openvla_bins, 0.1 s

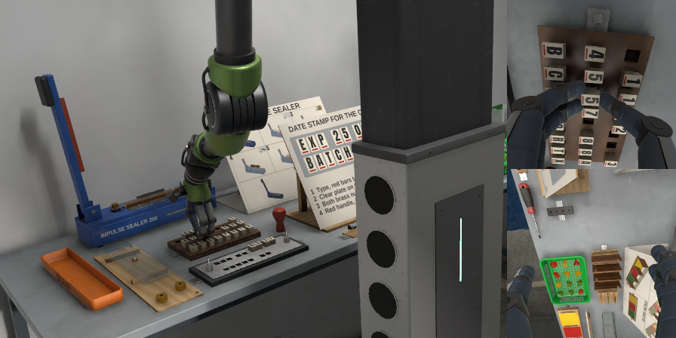R 481 -334 1874, 9 96 27, -57 -18 80, 126, tips 0 -75 146, 12 74 147, -12 74 147. L -135 160 1547, 9 96 28, -56 -18 81, 15, tips 0 16 145, 12 -15 147, -12 -16 147. Base. Camera 605, -9 -96 -28

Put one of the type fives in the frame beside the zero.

128 128 128 128 128 128 255 128 128 128 128 128 128 128 128 128 130 124 125 128 128 128 1 128 128 128 128 128 128 128 128 128 128 128 128
